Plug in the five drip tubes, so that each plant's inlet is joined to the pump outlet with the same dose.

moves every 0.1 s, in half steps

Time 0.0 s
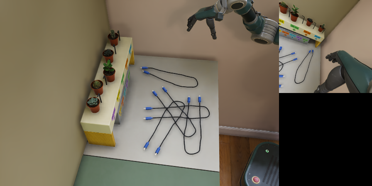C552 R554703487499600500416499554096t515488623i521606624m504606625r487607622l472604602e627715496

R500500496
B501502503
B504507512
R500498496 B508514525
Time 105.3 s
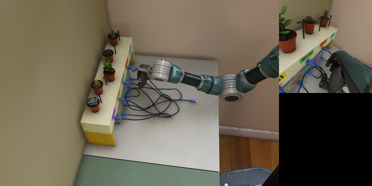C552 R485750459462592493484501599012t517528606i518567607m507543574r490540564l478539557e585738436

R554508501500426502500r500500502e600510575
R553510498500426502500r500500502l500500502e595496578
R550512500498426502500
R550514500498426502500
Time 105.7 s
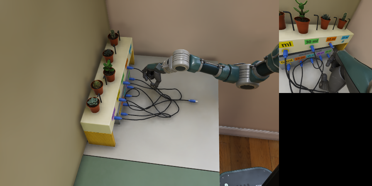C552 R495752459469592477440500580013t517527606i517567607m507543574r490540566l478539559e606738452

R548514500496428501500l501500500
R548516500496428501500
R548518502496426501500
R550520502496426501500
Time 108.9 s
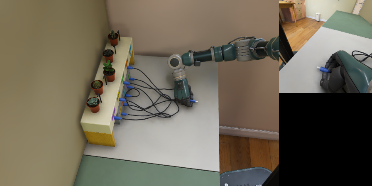C552 R546786454544589491479500402003t517532606i518559608m507543574r490540566l479539560e604721475

R502500500t500503500i500499500
Rt501502499i501498499r500500499
Rt501505497i501494497m500500497r500500497l500500498
Rt501507496i502491495l501500497
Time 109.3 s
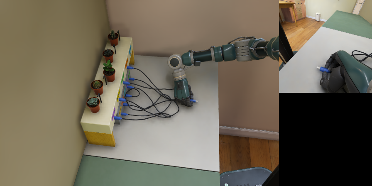C552 R546786454544589491479500402001t518534606i519557608m507543572r490540564l479539558e604721475

Rm500500497r500500497
Rt500509496i501491495m500500497r500500497l501501497
R502496496i501491496m500500497r500500497
R502488496m500500497r500500497l500500498
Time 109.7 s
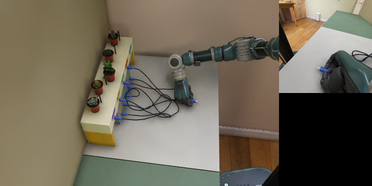C552 R546786454544589491479500402001t517534606i519557608m507543568r490540561l479540555e604721475

R502478498t501509496m500500497r500500497l500500498
R502458500
R500434500i501491495m500500497r500501497l500501498
R500410500
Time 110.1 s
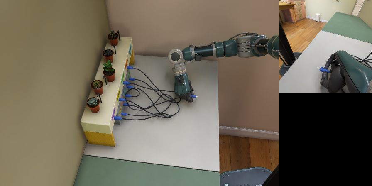C552 R546775454544590491479501402001t517534606i518557608m507543565r490541558l479540553e606718478

R500394502500504500500
R488392513500518500500m500501498r500501499l500501499
R475402525500536500500
R464430534498556500500
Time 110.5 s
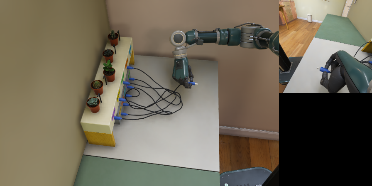C552 R542753458540590483461500408001t517534606i518557608m507544563r490542557l478541551e609711484

R461458540500568500500m500501500r499501499l500501499
R459478541500574500500
R459490541502574502500
R459498541502574502500
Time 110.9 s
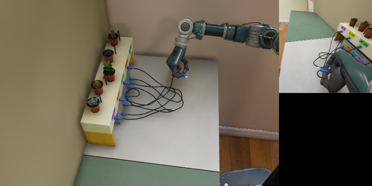C552 R532749467525590464419500441001t517534606i518557608m507545563r490542556l478542551e617711484

R461500542502576500500
R461500542502576500500
R461502540502576500500
R461502538504576500500
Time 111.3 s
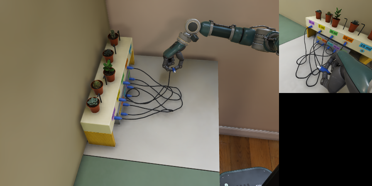C552 R524749475506590456401500487001t517534606i518557608m507545563r490542556l478542551e624715482

R461502538504574500500
R461502538504574500500
R459500537502576500500
R459500535502576500500e480536469
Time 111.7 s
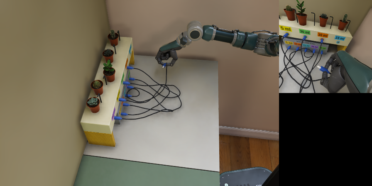C552 R514750484482590461409500541001t517534606i518557608m507545563r490542556l478542551e626719478

R459500535502576500500
R457502535502576498500
R457502537502576498500
R457502537502576498500
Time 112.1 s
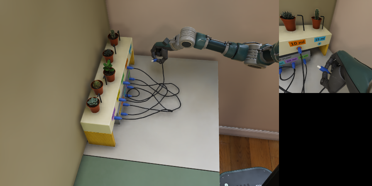C552 R503750494463590479451500587001t518534606i518557608m507545563r490542556l478542551e616727470

R457502537502576498500
R455504537502574498500
R455504535502570498500
R458502529502560498500
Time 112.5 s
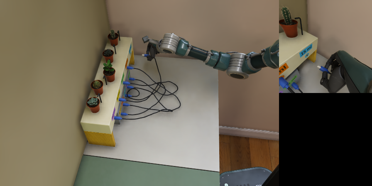C552 R493752503458591500501501600001t518534606i518557608m507545563r490542556l478542551e595731459

R463504524500548498500
R472508517500530498500
R479510509
R489504505502504500500
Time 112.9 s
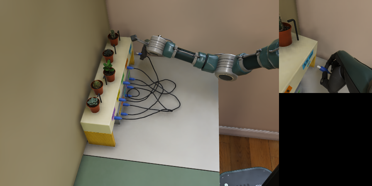C552 R487754507460591507519500598001t518534606i518557608m507545563r490542556l478542551e581727455

hold
hold
hold
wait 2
R494496499499492492500
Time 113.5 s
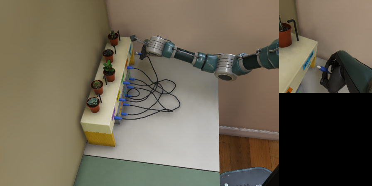C552 R486754507460591508519500598001t518534606i518557608m507545563r490542556l478542551e581727455

R486494500498484486500
R484494502498482486500
R484496502499486490500
R486494502499492494500
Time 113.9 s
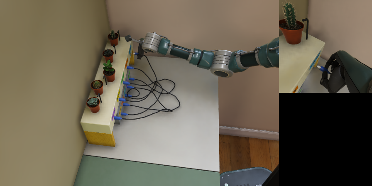C552 R483753507469595503508500600001t518534606i518557608m507545563r490542556l478542551e576723456

R486494500500494496500
R486496500t500508497i502490494r500501500
R488498501
R490498499
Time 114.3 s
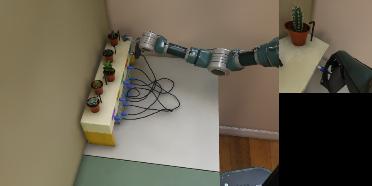C552 R480753508470595502507500600002t516534606i518557608m507545563r490543556l478542551e573720456

R492498497
R494496497500500500500
hold
hold
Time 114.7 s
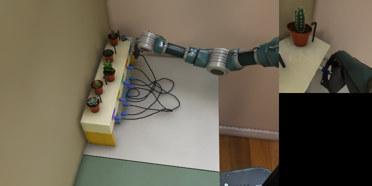C552 R479753508470595502507500600002t516534607i518557608m507545563r490543556l478542551e571720456

hold
hold
hold
R500498498
hold
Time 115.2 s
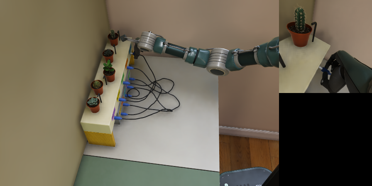C552 R478753508470595502507500600002t516534607i518557608m507545563r490543556l478542551e571720456

Rt502509496
hold
hold
hold
R502498498
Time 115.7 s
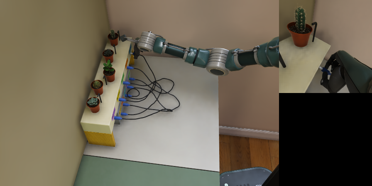C552 R478753508470595502507500600002t517534607i518557608m507545563r490543556l478542551e571719456

hold
hold
hold
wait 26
Rt503509495i502491494
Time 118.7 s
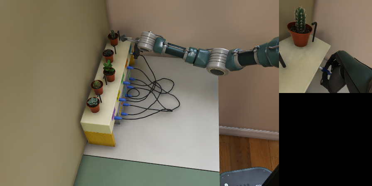C552 R478753508470595502507500600002t517534607i518557608m507545563r490543556l478542551e571720456

hold
R502498498500500498500
R504498499499502494500
R506496499499504490500
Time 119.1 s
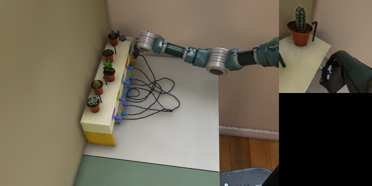C552 R479753508473596502507500600002t519534606i519556608m507545563r490543556l478542551e571719456

R506496499500504484500
R504498499498504484500
R502498498499502488500
R500498498499502494500
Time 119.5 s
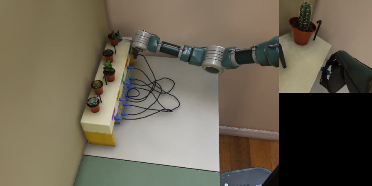C552 R479753508483598502510500600002t519534606i519556608m507545563r490543556l478542551e566715455

R494498499t500509496
R490496499500500500500
R490496499
R492496497
